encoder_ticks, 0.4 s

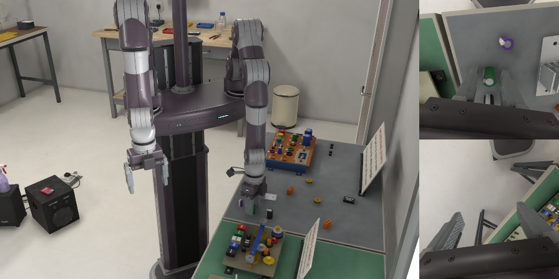R joints 16 19 21 128 0 12 -16, 321 -261 244, 0 0 -100, 0 100 0, 94. L joints -17 31 83 63 0 3 49, 310 113 24, 0 0 -100, -52 85 0, 38. Torso joints 903. Base. Camera 1322 -489 938, -81 35 -47, 40 91 -1
2225,2259,2292,3504,2049,2185,1870,94,1856,2395,2998,2764,2045,2084,2602,38,903,0,0,2048

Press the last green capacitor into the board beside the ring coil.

2225,2259,2292,3504,2050,2185,1870,94,1857,2399,2999,2761,2044,2081,2603,38,903,0,0,2048
